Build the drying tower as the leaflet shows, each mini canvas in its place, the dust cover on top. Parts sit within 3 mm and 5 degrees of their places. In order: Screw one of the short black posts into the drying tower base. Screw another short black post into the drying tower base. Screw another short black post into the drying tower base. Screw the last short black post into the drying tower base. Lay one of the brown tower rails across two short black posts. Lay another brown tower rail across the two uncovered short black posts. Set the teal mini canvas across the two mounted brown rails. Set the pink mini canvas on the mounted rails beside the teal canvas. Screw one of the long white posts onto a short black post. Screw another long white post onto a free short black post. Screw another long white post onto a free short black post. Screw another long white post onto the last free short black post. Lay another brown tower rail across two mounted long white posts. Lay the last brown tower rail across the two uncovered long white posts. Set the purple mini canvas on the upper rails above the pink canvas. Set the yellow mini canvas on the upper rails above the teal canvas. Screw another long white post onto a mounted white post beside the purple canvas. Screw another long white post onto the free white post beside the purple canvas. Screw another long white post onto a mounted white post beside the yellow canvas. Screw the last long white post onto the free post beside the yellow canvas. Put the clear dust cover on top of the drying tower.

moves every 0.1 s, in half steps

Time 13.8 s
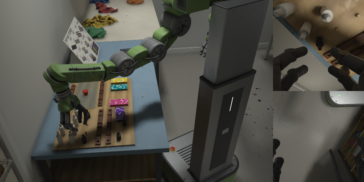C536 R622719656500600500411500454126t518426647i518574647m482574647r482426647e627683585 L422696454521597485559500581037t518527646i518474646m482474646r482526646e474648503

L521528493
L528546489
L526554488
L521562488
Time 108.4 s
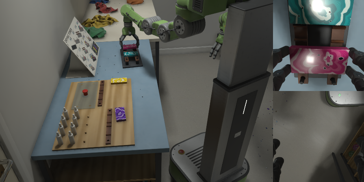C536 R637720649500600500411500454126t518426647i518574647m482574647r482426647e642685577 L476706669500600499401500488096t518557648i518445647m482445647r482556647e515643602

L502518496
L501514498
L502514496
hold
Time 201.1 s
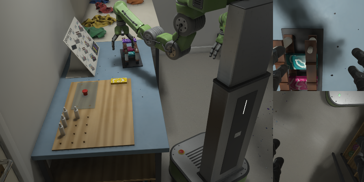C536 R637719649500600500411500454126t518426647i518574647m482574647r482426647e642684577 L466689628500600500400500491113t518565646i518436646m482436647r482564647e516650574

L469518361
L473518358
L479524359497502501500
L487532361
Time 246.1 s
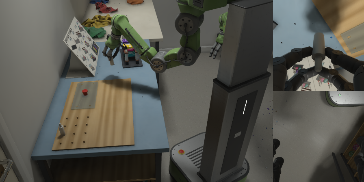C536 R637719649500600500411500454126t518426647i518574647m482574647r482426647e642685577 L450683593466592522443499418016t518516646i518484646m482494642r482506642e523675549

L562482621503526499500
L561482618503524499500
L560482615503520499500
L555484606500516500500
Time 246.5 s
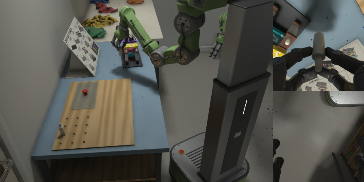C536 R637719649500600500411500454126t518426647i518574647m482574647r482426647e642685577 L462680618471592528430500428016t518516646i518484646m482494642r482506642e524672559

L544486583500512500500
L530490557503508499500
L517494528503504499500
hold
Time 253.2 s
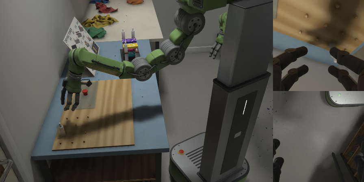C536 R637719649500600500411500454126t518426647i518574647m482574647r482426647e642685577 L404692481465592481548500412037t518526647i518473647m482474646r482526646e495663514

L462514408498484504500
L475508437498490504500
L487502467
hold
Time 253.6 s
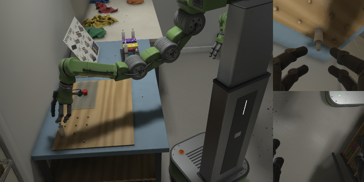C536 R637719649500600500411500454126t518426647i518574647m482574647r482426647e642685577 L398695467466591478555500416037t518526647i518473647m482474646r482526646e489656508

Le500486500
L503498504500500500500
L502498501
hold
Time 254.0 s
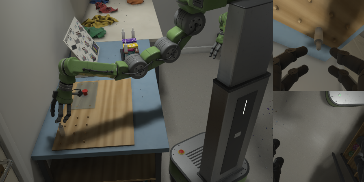C536 R637719649500600500411500454126t518426647i518574647m482574647r482426647e642685577 L398695467466591478555500416037t518526647i518473647m482474646r482526646e489655508

L501502498
L500514500
L496530498
L492546494
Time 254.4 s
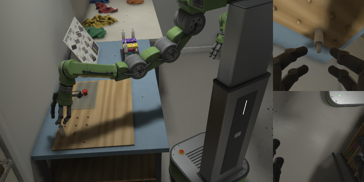C536 R637719649500600500411500454126t518426647i518574647m482574647r482426647e642685577 L398698467466591478555500416037t518526647i518473647m482474646r482526646e489656508

L487552489
L486550489
L488536492
L495518496
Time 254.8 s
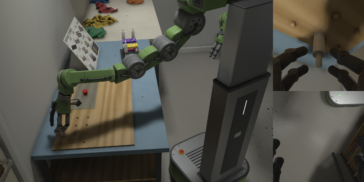C536 R637719649500600500411500454126t518426647i518574647m482574647r482426647e642685577 L394708465466592478555500416037t518526647i518473647m482474646r482526646e487655507

L501504498
hold
hold
hold
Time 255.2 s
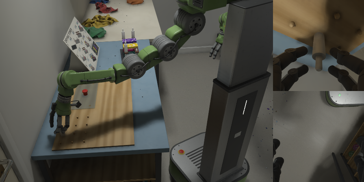C536 R637719649500600500411500454126t518426647i518574647m482574647r482426647e642685577 L394709464466591478555500416037t518526647i518473647m482474646r482526646e487655507

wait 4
Lt500494500i500506500m500505500r500495500
Lt500489500i500512500m500511500r500489500
Lt500489500i500512500m500511500r500489500
Lt500497499i500505498m500504499r500496499
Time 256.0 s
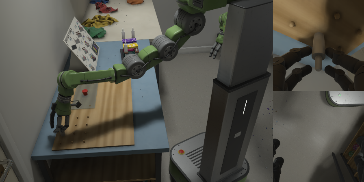C536 R637719649500600500411500454126t518426647i518574647m482574647r482426647e642685577 L394709464466591478555500416019t518517647i518482647m482483647r482518646e487655507

Lt500494497i500510496m500508497r500492497
Lt500489496i500515494m500513495r500487495
Lt500488496i500515494m500513495r500487495
Lt500488496i500516494
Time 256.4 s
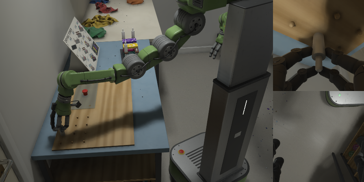C536 R637719649500600500411500454126t518426647i518574647m482574647r482426647e642685577 L394709464466591478555500416017t518516646i518483646m482493643r482507642e487655507

Li500517494m500505498r500495498
Lm500505498
hold
L504486502
L504468502
L502452514500502500500
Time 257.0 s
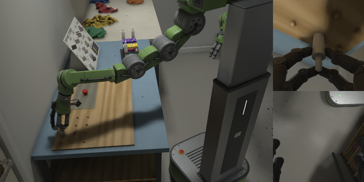C536 R637719649500600500411500454126t518426647i518574647m482574647r482426647e642685577 L394707465466591478555500416016t518516646i518484646m482494642r482506642e487655507

L503446539500506500500
L507454572500510500500
L513466606500516500500
L519476627500522500500
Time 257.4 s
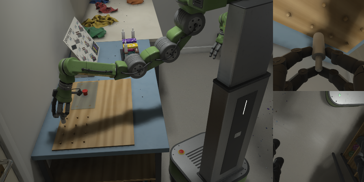C536 R637719649500600500411500454126t518426647i518574647m482574647r482426647e642685577 L395698478464591480549500413016t518516646i518484646m482494642r482506642e490658513

L527482633500526500500
L534484632501528498500
L541486631501530498500
L548486627501532498500
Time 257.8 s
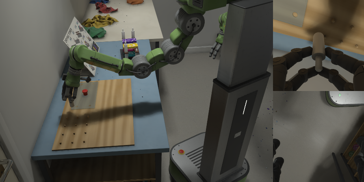C536 R637719649500600500411500454126t518426647i518574647m482574647r482426647e642685577 L401694505461591487531500405016t518516646i518484646m482494642r482506642e497666524

L556486624501536498500
L561484622500538500500
L565486620500538500500
L570486618501538498500
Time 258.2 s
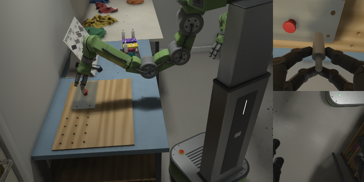C536 R637719649500600500411500454126t518426647i518574647m482574647r482426647e642685577 L413692530459591496507499400016t518516646i518484646m482494642r482506642e507672533

L573484615501540498500
L577484612501540498500
L580486610501540498500
L583486609501540498500
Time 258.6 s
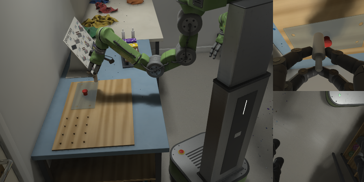C536 R637719649500600500411500454126t518426647i518574647m482574647r482426647e642685577 L426689551459591506483499402016t518516646i518484646m482494642r482506642e517675539

L583486609501542498500
L584484607501542498500
L587484606501540498500
L587486606501538498500
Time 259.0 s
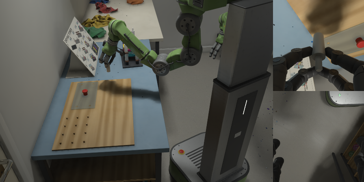C536 R637719649500600500411500454126t518426647i518574647m482574647r482426647e642685577 L446686576463591518453499412016t518516646i518484646m482494642r482506642e525676544

L587486606503538499500
L584486607503536499500
L584486607501534498500
L583486609501532498500
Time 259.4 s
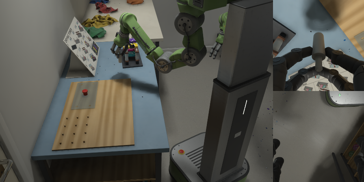C536 R637719649500600500411500454126t518426647i518574647m482574647r482426647e642685577 L463683598469591527433499426016t518516646i518484646m482494642r482506642e531675549

L580484610501530498500
L576484610501526498500
L571486607501524498500
L558488592503518499500
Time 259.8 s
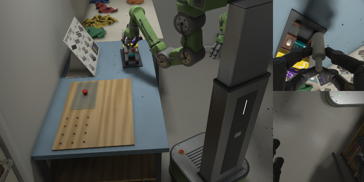C536 R637719649500600500411500454126t518426647i518574647m482574647r482426647e642685577 L479680621475592532420499440016t518516646i518484646m482494642r482506642e533672557

L542490569502514501500
L527494542
L512496517
hold
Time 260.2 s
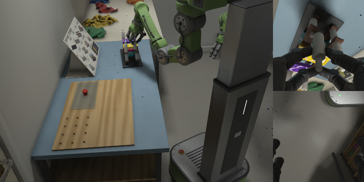C536 R637720649500600500411500454126t518426647i518574647m482574647r482426647e642685577 L485679632477591533417499445016t518516646i518484646m482494642r482506642e533671563

hold
hold
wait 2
L499498497
hold
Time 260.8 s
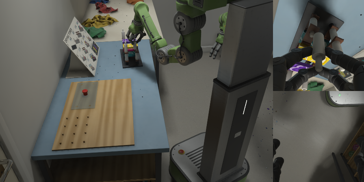C536 R637720649500600500411500454126t518426647i518574647m482574647r482426647e642685577 L485679631477591534416499445016t518516646i518484646m482494642r482506642e533671562

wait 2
L503500499
L505500503
L508500506
L507498508
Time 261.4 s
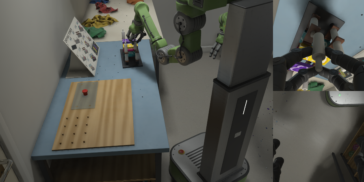C536 R637719649500600500411500454126t518426647i518574647m482574647r482426647e642685577 L485679632477591534417500445016t518516646i518484646m482494642r482506642e533672563

L507500508498500499500
L508500506
L508502506
L506504505t500488495i500516494
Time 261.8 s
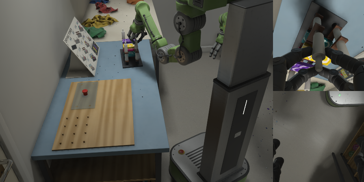C536 R637720649500600500411500454126t518426647i518574647m482574647r482426647e642685577 L487679634477592533417499445016t518516646i518484646m482494642r482506642e534671564

L505506503
L504508502499500502500
L503508499
L501508498
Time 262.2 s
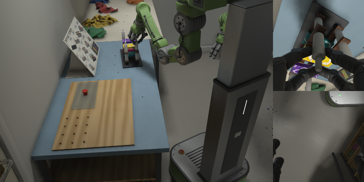C536 R637719649500600500411500454126t518426647i518574647m482574647r482426647e642685577 L487681635477592532417498445016t518516646i518484646m482494642r482506642e534672564

L501508498
L501510498
L501510498
L501510498
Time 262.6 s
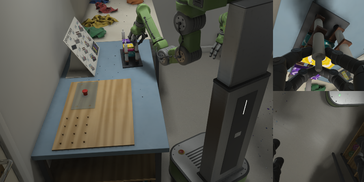C536 R637719649500600500411500454126t518426647i518574647m482574647r482426647e642685577 L487683635477592533417498445016t518516646i518484646m482494642r482506642e535674564

L501506498
L501502498
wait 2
Lt500494498i500508498m500503499r500497499
L501498498t501500500i500501500m500501500r500499500
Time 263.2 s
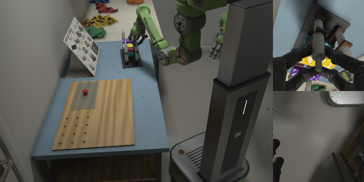C536 R637719649500600500411500454126t518426647i518574647m482574647r482426647e642685577 L487684635477592533417498445017t518516646i518483647m482494643r482507643e535674563

L501496498t500501500i500499500m500499500r500501500
L501494498t500501500i500499500m500498500r500502500
L501478498t500502500i500498500m500498500r500502500
L500460496t500503500i500498500m500497500r500503500
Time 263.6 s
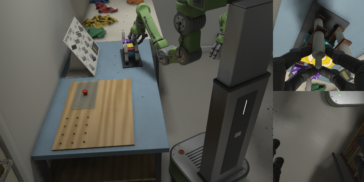C536 R637720649500600500411500454126t518426647i518574647m482574647r482426647e642685577 L487683635477592532417499445021t518518647i518481647m482492643r482508643e534673564

L493444488t500508500i500492500m500487502r500512502
L483440476498502499500t500512500i500488500m500481503r500519503
L459456451497506496500t500509500m500483503r500517503
L435482427495510496500m500489502r500512502
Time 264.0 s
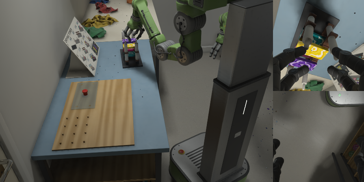C536 R637720649500600500411500454126t518426647i518574647m482574647r482426647e642685577 L481672628479592532415499447044t519530647i518470647m482474646r482526646e531665564

L418510407495514497500m500494501
L413530400493516497500
L412540398491518496500
L413544400491520496500r500501500
